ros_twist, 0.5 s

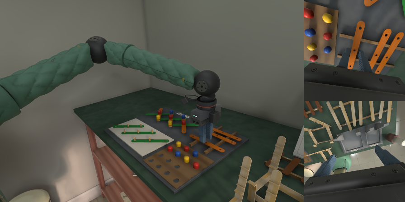R 678 -511 255, 0 0 -100, 0 -100 0, 110. L 783 -30 44, 0 0 -100, 100 5 0, 25. Base. Camera 309 -445 422, 49 80 -34, 83 -54 -9

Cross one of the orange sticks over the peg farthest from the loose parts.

right_twist: {linear: {x: 0.000, y: -0.001, z: -0.001}, angular: {x: 0.00, y: 0.00, z: 0.00}}
right_gripper: {position: 0.110}
left_twist: {linear: {x: -0.001, y: -0.001, z: -0.024}, angular: {x: 0.00, y: 0.00, z: 0.00}}
left_gripper: {position: 0.025}
cmd_vel: {linear: {x: 0.000, y: 0.000}, angular: {z: 0.000}}
